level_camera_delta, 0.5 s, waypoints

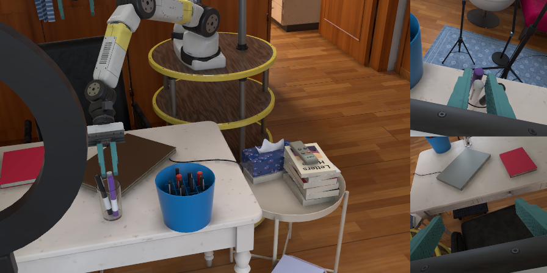R -535 530 1981, 20 62 -76, -97 3 -22, 110. L -293 765 1162, 18 55 -82, -98 0 -21, 22. Camera 1651, -1 49 87, 100 3 0

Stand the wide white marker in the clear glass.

R500500500500500500500 L496472519500499500505
